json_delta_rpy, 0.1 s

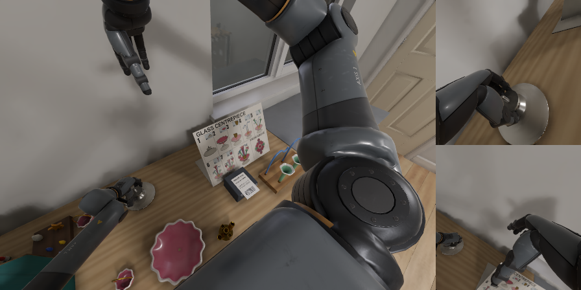R 489 -84 570, 0 0 -100, 100 0 0, 96, tips 17 -13 122, 29 106 123, 6 107 125, -18 107 121. L 584 101 45, 7 -4 -100, -86 50 -8, 43, tips 17 -15 123, 26 -77 125, 6 -73 125, -13 -40 67. Base. Head -34 48. Camera 116 -44 716, 55 -37 -74, -56 -83 0

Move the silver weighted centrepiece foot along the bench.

{"left": {"grip": 0.22, "thumb": {"thumb_x": 1.5, "thumb_y": -12.6, "thumb_z": -5.1}, "index": {"index_x": -0.5, "index_y": 6.7, "index_z": -2.0}, "middle": {"middle_x": 0.0, "middle_y": 6.7, "middle_z": -2.5}}}
